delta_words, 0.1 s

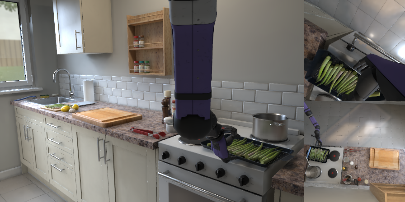R 338 373 1006, 77 17 61, -18 98 -5, 78, tips 15 -1 122, 21 88 123, 4 96 123, -13 94 120, -28 96 101. Base. Camera 1345, 0 16 99, 100 2 0

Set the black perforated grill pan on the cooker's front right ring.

R left 23 up 7 near 17 tipaway 1 tipright 2 close 1t500500500i500500500m500500500r500502500l500500500 B500500500
